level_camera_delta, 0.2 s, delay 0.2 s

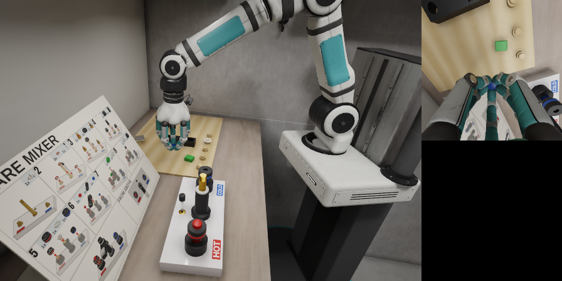R -94 401 690, -1 100 1, 19 1 -98, 14, tips 0 -15 147, 15 -5 147, 9 13 147, -9 12 147, -14 -5 146. Base. Camera 501, 3 48 88, 100 -7 0

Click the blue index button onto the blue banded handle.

R572464414499512500486t500513493i484505491m490487490r510485490l514505492 B500500500
